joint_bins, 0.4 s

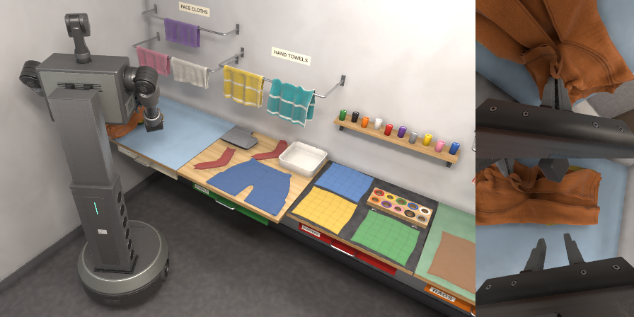R joints 23 -5 -21 94 -60 -92 7, 551 -43 937, 45 8 -89, 87 -28 41, 34. L joints 29 -6 -8 64 -32 -95 -43, 568 130 833, 0 2 -100, -99 -10 0, 3. Torso joints 879. Base. Camera -1497 -747 2112, 80 3 -60, 5 -100 3

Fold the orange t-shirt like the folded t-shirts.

128 128 128 129 128 128 128 80 126 130 122 124 130 135 130 52 128 128 128 128
